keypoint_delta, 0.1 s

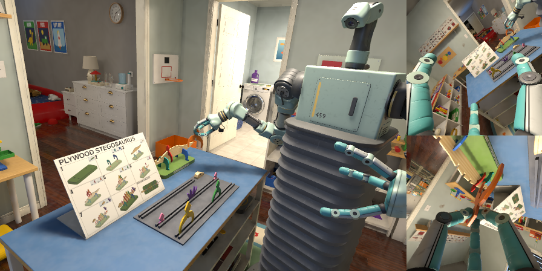R -8 404 1238, -82 57 0, 0 0 -100, 1, tips 0 -11 146, 5 5 144, -6 5 144. L 316 237 472, -76 7 65, 65 16 74, 142, tips 0 82 147, 71 -41 147, -71 -41 147. Base. Camera 652, 2 32 95, 100 -7 0

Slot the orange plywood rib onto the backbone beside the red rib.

R445504493512500557496500532t500525484i486481486m515482486 L500500500
